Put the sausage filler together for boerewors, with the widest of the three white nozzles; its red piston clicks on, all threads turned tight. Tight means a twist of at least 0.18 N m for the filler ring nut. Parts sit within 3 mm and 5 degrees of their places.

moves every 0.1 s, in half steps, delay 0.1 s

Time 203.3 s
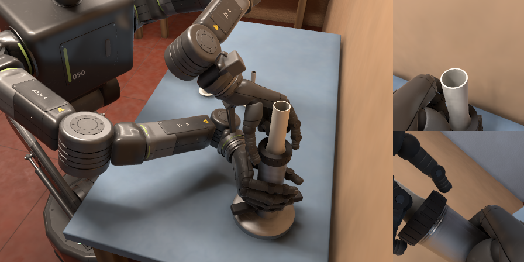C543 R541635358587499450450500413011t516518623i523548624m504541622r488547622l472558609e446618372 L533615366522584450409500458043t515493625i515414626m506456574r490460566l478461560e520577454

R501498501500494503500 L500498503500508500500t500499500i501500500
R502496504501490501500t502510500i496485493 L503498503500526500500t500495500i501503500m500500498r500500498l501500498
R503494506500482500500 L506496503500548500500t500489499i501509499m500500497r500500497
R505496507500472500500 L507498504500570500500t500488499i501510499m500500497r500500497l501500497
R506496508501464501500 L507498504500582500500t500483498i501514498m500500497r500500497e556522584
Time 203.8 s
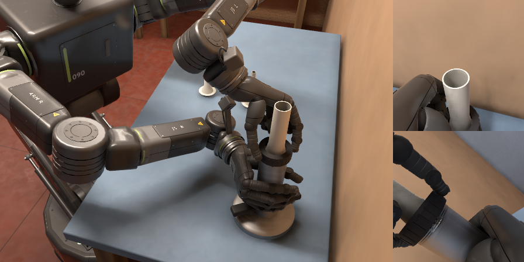C543 R542635359591499458458500409012t516517623i522548625m504541622r488547622l472558609e443618369 L533615366513584447403500476036t516490625i515420626m506456572r490460564l479461558e525578461

R503496508501468501500 L507496504499568499500m500500497r500500497l501500497
R500496506500478500500 L504496504499544499500t499483498m500500497r500500497
R500498503500484500500 L501496501500530500500m500500497r500500497l500500498
R500498503501486501500 L503496500500526500500m500500497r500499497l500500498
R499496504501486501500 L504496501499526501500
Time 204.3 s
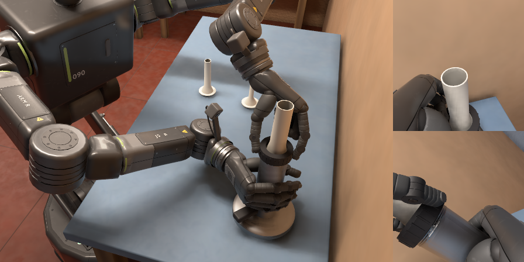C543 R543635361598499480480500402013t516517623i522548625m504541622r488547622l472558609e437616362 L533615366485584448404500527035t517489625i515421626m506456567r490460560l479461554e534583475

R499496504500484500500 L504496501499528501500m500500497r500499498l500499498
R502496507500474500500 L504498501500542500500
R502496510500464500500e468478473 L506498500500554500500
R500496511500458500500e463476472 L507498498500558500500t498484498m500499499r499499499l500499499
R500496511500456500500 L507498498500554500500
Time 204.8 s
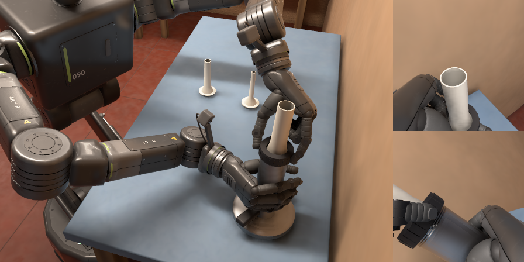C543 R544635363600499504504500400013t516517623i522548625m504541622r488547622l472558609e429612356 L533615365466584457421499561035t517489625i515421626m506456563r490459557l479460552e538590480

R498496511500456500500 L504496498499554499500
R496496513499458501500 L503498497500554500500r500498499l500499499
R496496513499458501500 L504498496500556500500
R496496513500458500500 L506498497499556501500
R495496512500462500500 L503498497499550501500
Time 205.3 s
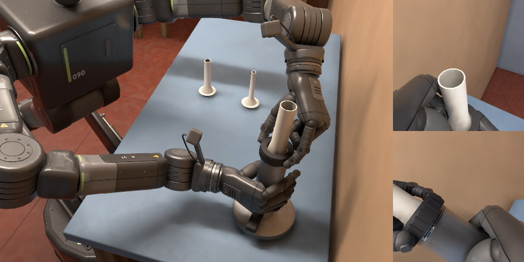C543 R544635367592500538538500408013t517517623i522548625m504541622r488547622l472558609e421611351 L533615365451584476455499589036t517489625i515421625m506455563r490457556l478458551e537597474

R495496509499470499500 L501498499499542501500
R495496506499484499500 L501498501499524499500e483496463
R496496504499494499500 L503498503
L504496504500502500500
hold
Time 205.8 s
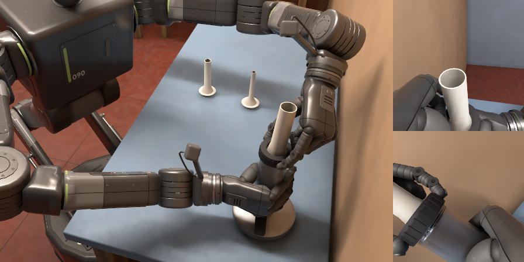C543 R543635370582500558558501418013t517517623i522548625m504541622r488547622l472558609e416616349 L533615365446584491482500598036t517489625i516421625m506455563r490457556l478458550e534598465

hold
L497498503
Lt497483498
L500498503
hold
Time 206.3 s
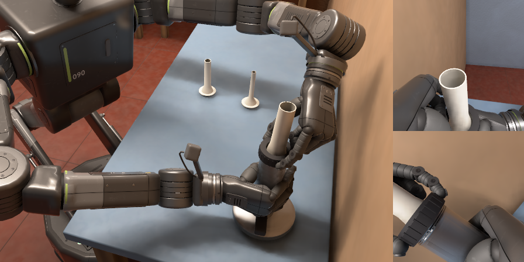C543 R543635370582500558558501418013t517517623i522548625m504541622r488547622l472558609e416616349 L533615365446584491483500599036t516489625i516421625m506455563r490457556l478458550e533598465

L497498503
hold
hold
hold
Lt498484498
R499496501499504499500 L504498501500498500500t499492500i500506500
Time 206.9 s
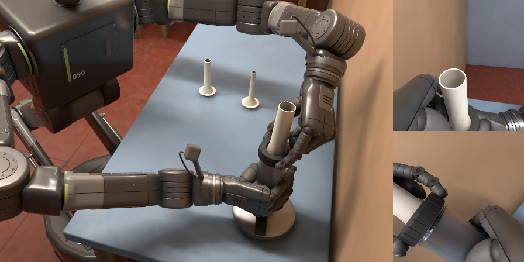C543 R543635370582500558558501418013t517517623i522548625m504541622r488547622l472558609e416616349 L533615365446584491483499599036t515489625i515421625m506455563r490457556l478458550e534598465

R499496501499506499500t499511499i497485493 L509496502500496500500t500501500i500499500
R499494501499506499500 L506496503500494500500
R499494501499508499500 L503496503500492500500t499501500i500498500
R500494500499512499500 L499498504500484500500t499501500i500498500
R501494499499518499500 L497498506500474500500t500502500i500496500
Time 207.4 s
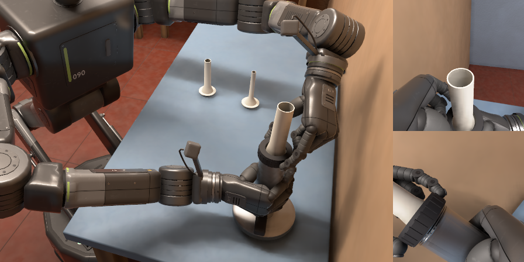C543 R543635369584500554554501416011t516518623i521548624m504541622r488547622l472558609e417614349 L534615365446583488478499597040t516492625i515419626m506455563r490457556l478458550e534598466

R501494496499528499500 L496496507500460500500t500504500i500494500m500501505r500501502l500501501
R500494494499538499500 L495496506499450499500t500503500m500500506r500502506l501502505
R500496492500544500500 L495496506499446499500t500501500m500500506r500502504l500502504e510468545
R500498492500544500500 L495498506500446500500t500498500m500500506r500502506l501501506
R498498493499544501500 L495496506500446500500m500501505r500501505
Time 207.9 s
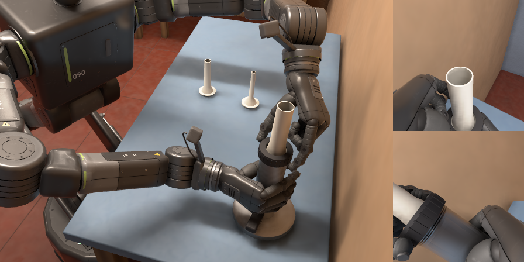C543 R544635366596499527527501404011t515518623i521548624m504541622r488547622l472558609e422610352 L534615365456584468442500581046t515495625i515413626m506456569r490459560l478460555e538595477

R497498492499544501500 L493498505500446500500r500501505l501500504
R497496492500544500500 L493498505499442501500r500500502
R497496492500544500500 L492498506499440501500m500500501r500500501
R495496493500544500500 L490496505500432500500
R495498493499544501500 L490496505501424501500e466458445
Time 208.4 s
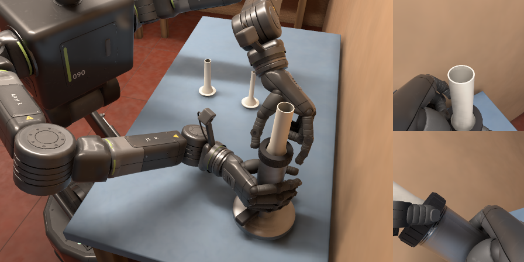C543 R543635362599500489489500401011t515518623i521548624m504541622r488547622l472558609e433612359 L534615366477583450409500542044t515494625i515413626m506457574r490460566l479461559e537585479

R494498492499544501500 L489496500500414500500e451458423
R494496492500544500500 L489498500500408500500e439468406
R494496495500538500500 L489498500500416500500e436480407
R496498496500532500500e533526538 L490500502501430501500e441492419
R497496497500520500500 L492498500501458501500
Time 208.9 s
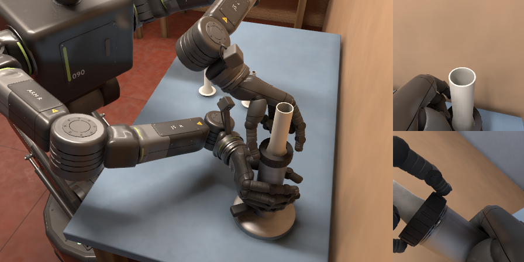C543 R541635358588499453453500412011t516518623i521548624m504541622r488547622l472558609e445617371 L533615366519583448407499464044t515494625i515413626m506457574r490460566l479461559e522576457

hold
hold
L500498503500500500500
L499498501t500501500
L499498501t500496500i500505500
R500496503500498503500e497510500 L499498501500504500500t500490500i500511500
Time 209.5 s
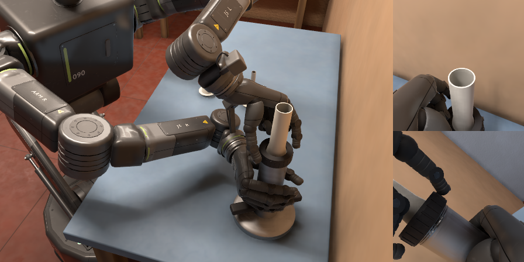C543 R541635358587499450450500413011t516518623i521548624m504541622r488547622l472558609e446618372 L533615366523584450409500458044t515494625i515413626m506457574r490460566l479461559e520576455

R500496503500496503500e494512497 Lt500490500
R500496503500496500500e496506496 L500498503500504500500t500503500i499500500
R502498504500492500500 L500498503500518500500t499497500i500504500m500500499
R503496506501486501500 L503498503500540500500t500490499i501510499m500500497r500500497l500500498
R505496507500476503500 L507496504500564500500t500485499i501514498
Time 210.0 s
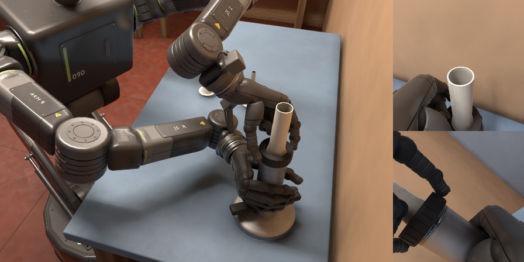C543 R541635358589499455455500411011t516518623i521548624m504541622r488547622l472558609e444619370 L533615366518584448406500467037t515490625i515420626m506457574r490460566l479461559e523576460

R505496510499466501500t500509500i498487494 L509498502500582500500m500500497r500500497l501500497e559522584
R505496510499460501500 L509498502500588500500t500484498i501515498m500500497r500500497e555528585
R503496511500458500500 L507498501499584501500m500500497r500500497l501499498
R503496511500456500500 L507498498499578501500m500500497r500500497l500500498
R502496513499458501500 L506498497499570499500m500500497r500500497l500500498
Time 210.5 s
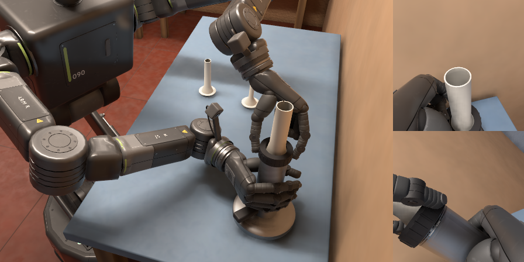C543 R543635361598499482482500402012t515517623i523547624m504541622r488547622l472558609e435617361 L533615366483584448405499530035t516490625i514421625m506457569r490460561l479460556e534582476

R500496511499458501500e462474471 L503498497499562499500
R499496513499458501500e463476475 L504498498499556501500i502514498m500500497r500499498l500499498
R499494513499458501500t501511499e465486476 L503496497499554501500
R499496513499458501500e465496479 L503498497500554500500
R496496513500458500500e467504480 L504500496500554500500m500499498r499499499l500499498
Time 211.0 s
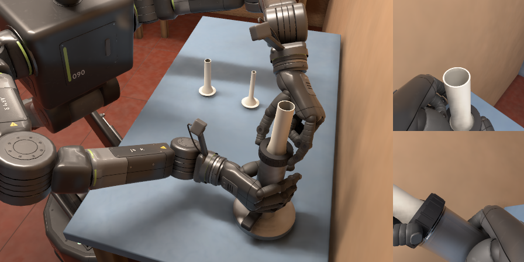C543 R544635365598500520520500402012t515517623i523547624m504541622r488547622l472558609e425612353 L534615365458584465435500576036t516490624i515422625m506457565r490459558l479459553e538591479

R496496513500458500500e468512484 L501498496500556500500
R495496512497462500500e473522488 L500498497500552500500
R495496512497466500500e477530493 L500498497499548501500m500499500r500499499
R493498507499478499500e486528495 L500498500499532501500
R496498504499490499500 L500498503500516500500
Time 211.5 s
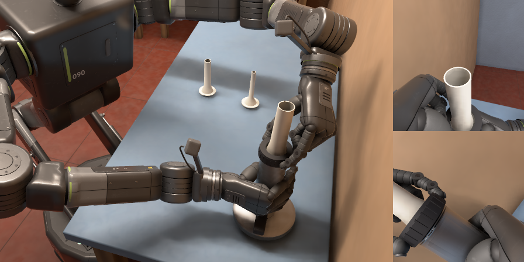C543 R543635369583500556556501417011t516518623i523547624m504541622r488547622l472558609e416617349 L534615365446584489479500598037t517490624i515422625m506455563r490458556l478458551e534598466

L500496503500504500500
hold
Lt498484498i501513498r500499499
R499494501499504499500 L500496503501498501500t499493500i501506500
R497496500499506499500 L500496503501496501500t500501500i500499500r500501500
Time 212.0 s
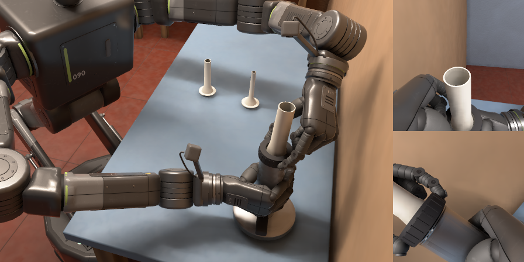C543 R543635370582500558558502418011t516518623i523547624m504541622r488547622l472558609e416617349 L534616365446584490483500598037t517490624i515422625m506455563r490457556l478458551e534598465

R499494501497506497500 L500496503500494500500r500501500
R499494501497506497500t501510500i496486494 Lt500501500i499499500
R499494501499510499500 L499496504500488500500t500501500i500498500
R499494499499518499500 L496496504500478500500t500503500i500497500
R500494497499528499500 L496496507500466500500t499504500i500493500m500501505r500500503l500500503
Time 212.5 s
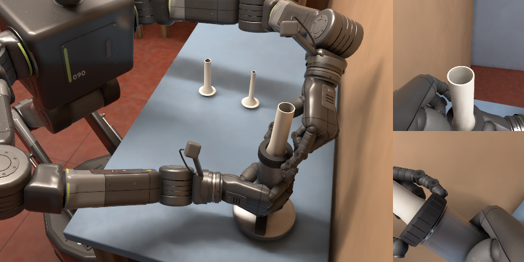C543 R543635369584500554554501416014t516517623i521551626m504541622r488547622l472558609e416615349 L534615365447584486475500597041t517493625i515419626m506455563r490458556l478458551e535598467

R501496493499536499500 L496498507501454499500t499502500m500502507r500501503l500501503
R501496493499542499500 L495498509500446500500t499499500m500502508r500501507l501502506e512468546
R500496492499546499500 L493496507500446500500t499498500m500500506r500501505l500501503
R498496490500546500500 L495496506500446500500
R498498490499546501500 L493498505500446500500m500500502r500500502l500500502
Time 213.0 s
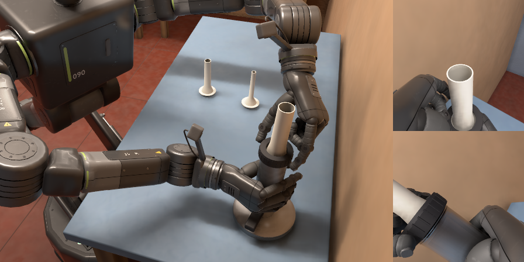C543 R544635365598500520520500402014t516517623i521551626m504541622r488547622l472558609e425611354 L534615366459584464433500574044t515494625i515413626m506456573r490460563l478460556e538590480

R495498490499546501500 L493498505499444501500m500500501r500500502
R495498490500546500500 L493496505499442501500m500500501r500500502
R494498492500546500500 L493496505500434500500r500500502l500500501e478458471
R494498492499546501500t500511499i499483493 L490498505500428500500e467454453
R494498492499546501500 L489496503500418500500l501500501
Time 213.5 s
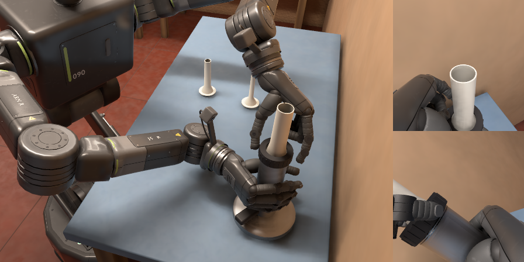C543 R543635362599500486486500401014t516517623i520551626m504541622r488547622l472558609e434613360 L534615366481584449406500534044t515494625i515413626m506456574r490460566l478460558e535582479

R494498492500546500500 L487498502500408500500
R493498493501544501500 L487498499500410500500
R493498493501538501500t499510500 L490498499500422500500l500501501e435486411
R494498497499526501500e528522534 L492498500501448501500
R497498500499514501500 L493496502501474501500
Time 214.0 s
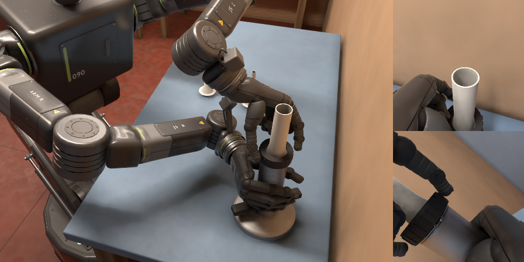C543 R542635358588499453453500412015t515517623i518553626m504541622r488547622l472558609e445617370 L533615366520583449407500463044t515494625i515413626m506456574r490460566l479461560e522575459

L497500503
L500498503500500500500
Rt499511499
Lt500498500i500503500
R497498503501500501500 L499498501500502500500t500492500i500508500
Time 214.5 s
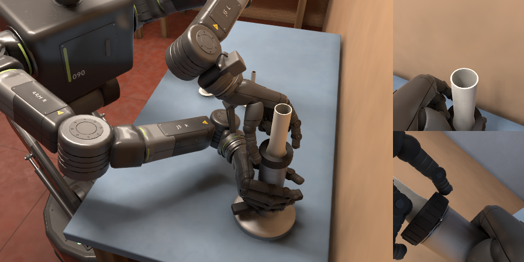C543 R541635358587499451451500413015t514517623i518553626m504541622r488547622l472558609e446619372 L533615366523584450409500458044t515493625i515413626m506456574r490460566l479461560e519574455

R499498504500498503500e496512499 L499498501500504500500t500499500i500501500
R500498503500498503500 L500498503500506500500t500496500i500503500m500500499r500500499l500500499
R500498503500496503500 L500498503500510500500t500491500i501508500m500500497r500500497l501500497
R502498504501490501500t499510500i501480492 L503498503500528500500t500485499i501514499
R503498506501484501500 L506498503500550500500m500500497r500500497l501499497
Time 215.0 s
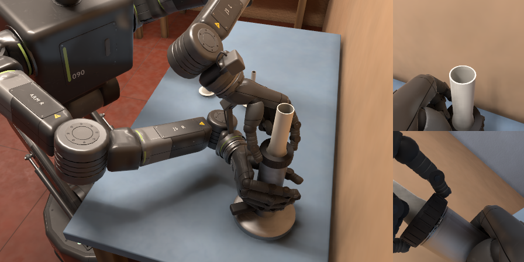C543 R542635358590499456456500410015t514517623i519553626m504541622r488547622l472558609e444620370 L533615366517584448405500468036t515489625i515419626m506456572r490460564l479461557e521574458

R503498508500472503500 L509498502500572500500t501484498i501514498m500500497r500500497l501500497e556516575
R505496513499464501500i496481492 L509498502499586501500m500500497r500500497l500500498e559526587
R503496514499458501500 L508498500499588501500m500500497r500500497l500500498e553536581
R503498514499458501500 L507498498499582499500m500500497r500500497l500500498
R502494513499458501500t502512499i494479491e460474466 L506496497499574499500
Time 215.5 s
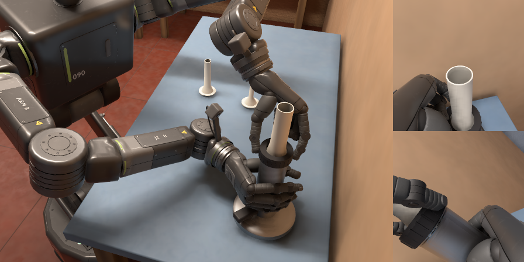C543 R543635361599500486486501401017t513516623i526554627m504541622r488547622l472558609e434618360 L533616366480584450407499537036t515489624i515421625m506456567r490460559l479461554e535581478

R501494514499458501500e468458473 L506496497499566499500m500500497r500499498l500499498
R499496516499458501500e471454476 L504496498499558501500
R499498513499458501500e469472477 L504498498499556501500
R499498513500458500500e465488479 L504498496500554500500t498484498m500499498r499499499l500499499
R498496511500458500500 L503496494500554500500
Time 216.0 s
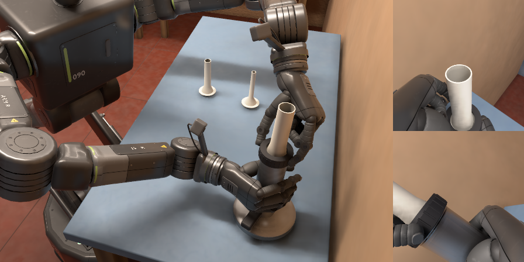C543 R544635366597499524524501403012t514518623i520548625m504541622r488547622l472558609e425610353 L534616365457584467439499579036t517489624i515421625m506456564r490459557l479459552e538591479

R496496513497458500500 L500498494500556500500
R493496513497460500500 L500498497499554501500r500499499l500499500
R495496512500464500500 L500498497499550501500
R496496510500470500500 L499498499499542501500
R495498506 L497498500499524499500
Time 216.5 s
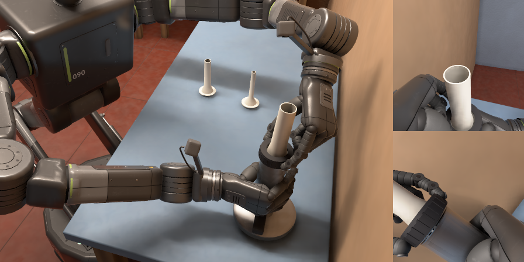C543 R543635369584500554554501416012t515518623i520548625m504541622r488547622l472558609e418612350 L534616365446584488476499597036t516489624i515420625m506455563r490458556l478458551e535597469

hold
hold
R497496503
Rt499509500 Li501512499r500499499
Lt499493500i501506500
R499496501499504499500 L499496501500496500500t500501500i500501500r500501500
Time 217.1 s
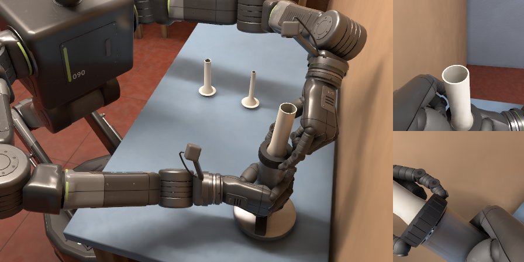C543 R543635369582500558558501418013t515517623i520549625m504541622r488547622l472558609e416615349 L534616365446584491483500598036t516489624i515420625m506455563r490457556l478458551e534598465

R499496501499506499500 L499496501500494500500i500499500r500501500
R499496501497508497500 Lt500501500i500498500
R499496501497512497500 L499496504500490500500t500501500i500498500
R499496499499518499500 L497496506500478500500t500503500i500497500
R500494497499526499500 L496496507500464500500t500504500i500495500m500501505r500500503l500500502
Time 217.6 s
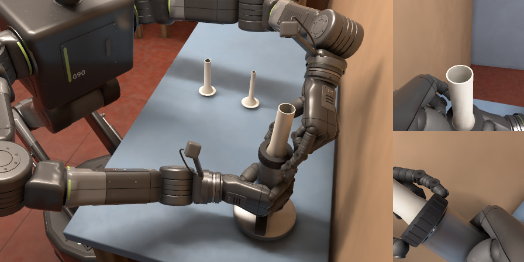C543 R543635369585500553553501415013t514516623i520548625m504541622r488547622l472558609e417613349 L534616365447584487476500597041t516492624i515418625m506455563r490458556l478458551e534597467

R500494494499536499500 L495498509500452500500t499502500m500502507r500501504l501502505e516476553
R500496492499544499500 L493498507500446500500t499500500m500501508r500502507l501503504
R500496492499546499500 L493496507500446500500m500500506l501502504
R497498492499546499500 L493498505500448500500m500499504r500500504l500500503
R497498492499546501500 L496498504499448501500r500500502l500500503
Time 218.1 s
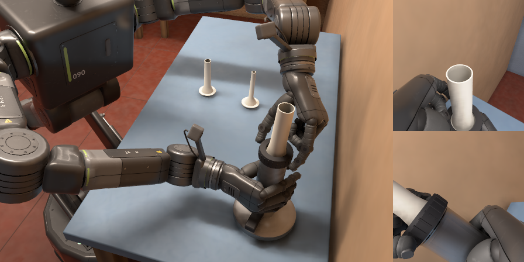C543 R544635365598500520520500402013t514516623i520548625m504541622r488547622l472558609e426609354 L534616366459584464433500574044t515494624i515413625m506457573r490460564l479461557e538589480

R497498492499546501500 L493496505499444501500m500500501r500500502
R497496492500546500500 L493496507500440500500m500500501e482454487
R495496493500546500500 L490496505500434500500e475454474
R495496493499546501500 L490498505500426500500e467458453
R494498495499548501500 L489498503500418500500e456462433
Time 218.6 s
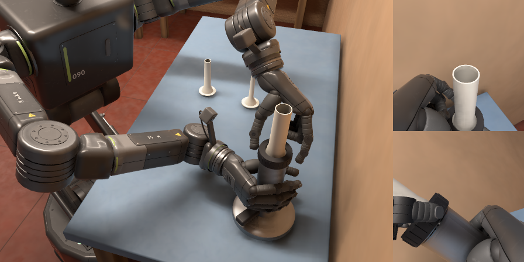C543 R543635361599500486486501401013t514516623i520548625m504541622r488547622l472558609e434611360 L533616366481584448406500534045t515494624i515413625m506456574r490460566l479461559e535580479

R493500493499546501500t501511500 L490498502500410500500e441466411
R494498495499544501500 L489498500500412500500e433476401
R494496495500538500500 L489496500500422500500e434488407
R496496499500528500500e527522536 L490498502501444501500
R497500500
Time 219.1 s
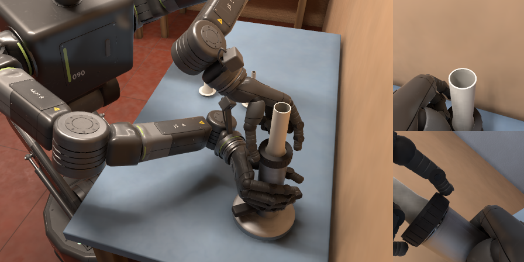C543 R541635358589499454454501411014t514516623i520549625m504541622r488547622l472558609e445615370 L533615366520583449407500463045t515494624i515413625m506456574r490460566l479461559e521572459

R499500501500506503500 L499498501500494500500
hold
hold
hold
R500498503500502503500 L499498501500502500500t500495500i500505500
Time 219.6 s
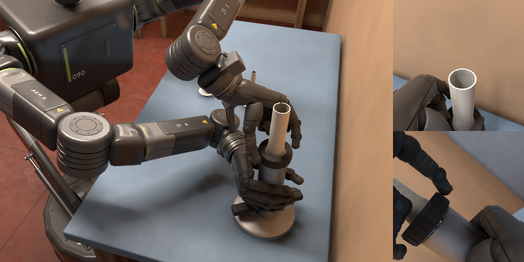C543 R541635358587499451451500413013t514516623i520549625m504541622r488547622l472558609e446617372 L533615366523584450409500458045t515494624i515413625m506456574r490460566l479461559e517572455

R500498503500500503500e499510501 L500498503500504500500t500490500i500511500
R500498503500498503500 L500498503500506500500t500499500i500501500
R500500503500496500500 L500498503500508500500t500497500i500502500m500500499r500500499
R502498504500492500500 L503498503500526500500t500491499i501507499m500500497r500500497l500500498
R502498504500484503500 L506498503500548500500t500486499i501513499l501500497
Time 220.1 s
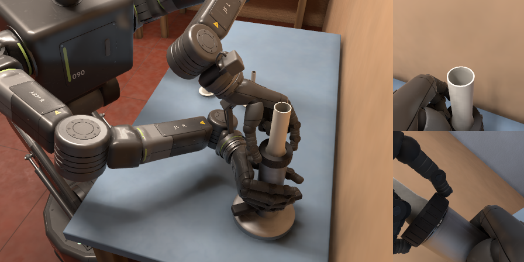C543 R542635358589499455455500411013t514516623i520549625m504541622r488547622l472558609e445618371 L533616366520584449407500463038t516490625i515418626m506456574r490460565l479461559e518572456

R503498508500474503500 L509498505500570500500m500500497r500500497
R505498510500464503500 L509498502500586500500t500484498i501515498m500500497r500500497l501499498e562526586
R503498511500460500500 L509498502500588500500m500500497r500500497l501499498
R503496511500458500500 L507496501499584501500m500500497r500500497l500500498
R502498510500458503500 L507496498499574501500m500500497r500500497l500500498
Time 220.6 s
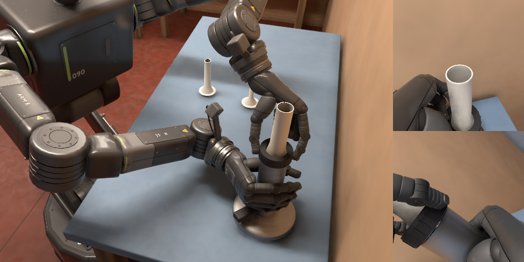C543 R543635361598499482482500402013t514516623i520549625m504541622r488547622l472558609e437615363 L533616366484584448404499529035t517489624i515420625m506456568r490460560l479460555e532577474

R500496511500458503500e462478468 L506496497499566499500
R499496513500458500500e463478472 L504496498499560499500m500500497r500499498l500499498
R499496513500458500500e466486475 L504496498500556500500
R498496514500458500500e465494476 L504496498499554501500
R498496514500458500500e465500479 L503496497499554501500t498484498m500499498r499499499l500499499
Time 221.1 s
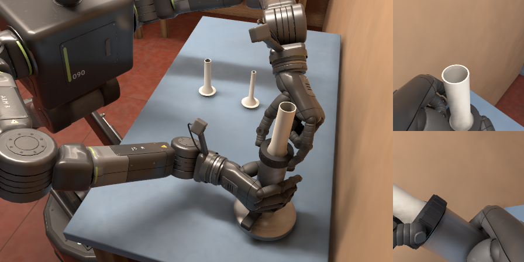C543 R544635365598500520520500402013t514517623i520549625m504541622r488547622l472558609e426611354 L534616365459584465434499575036t517489624i515420625m506456564r491459557l479459552e537587480

R498496514499458501500e467508483 L503496497499554499500
R495496514497458500500e470518486 L500496497499556499500
R493496513499462499500e475526488 L500496497497552500500r500498499
R495498509500470500500 L500498497499544501500
R496498507500484500500 L500498500499526501500
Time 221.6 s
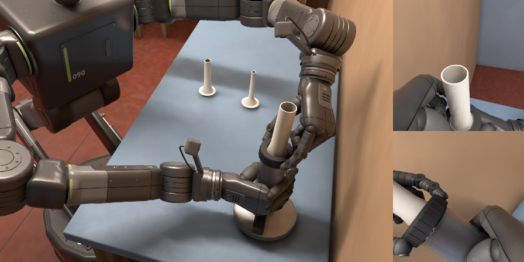C543 R543635369583500555555501417013t515517624i520549625m504541622r488547622l472558609e417614349 L534616365446584489478499598036t517489624i515420625m506455562r490457556l478458551e535597467

R496496504499494499500
R497496506
hold
hold
R497498503499504499500 L500496503500498500500t499491499i501508499
